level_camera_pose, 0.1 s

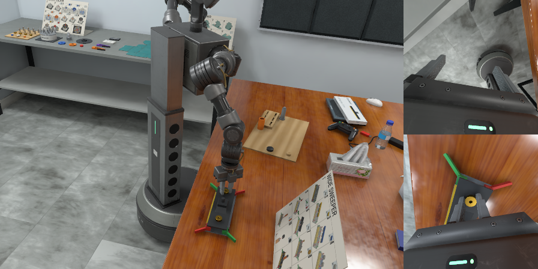R 167 927 1066, 0 100 0, 93 0 36, 25. L 33 783 2306, 0 100 0, 55 0 -83, 110. Base. Camera 975, 4 53 85, 100 -7 0
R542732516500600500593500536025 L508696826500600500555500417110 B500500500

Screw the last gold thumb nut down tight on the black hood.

R542732516500600500600500502035
